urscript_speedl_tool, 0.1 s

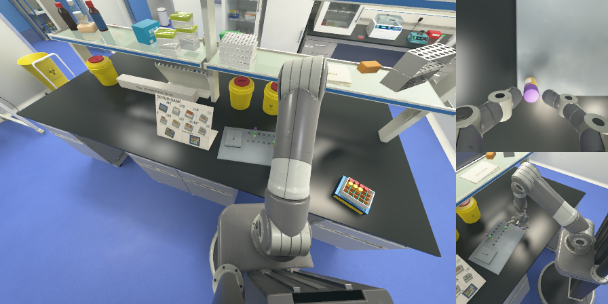R 353 822 491, 1 100 6, 18 -6 98, 27, tips 0 -26 176, 30 125 157, 0 24 178, -30 125 157. Base. Camera 891, 0 83 55, 100 0 0

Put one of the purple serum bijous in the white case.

speedl(in_tool([0.003, -0.006, 0.013, 0.00, 0.00, 0.00]), a=5)
rq_move(224)
set_thumb([0.000, 0.026, 0.000])
set_index([0.000, 0.000, 0.000])
set_middle([0.000, -0.026, 0.000])
set_ring([0.000, 0.000, 0.000])
set_base([0.000, 0.000, 0.00])
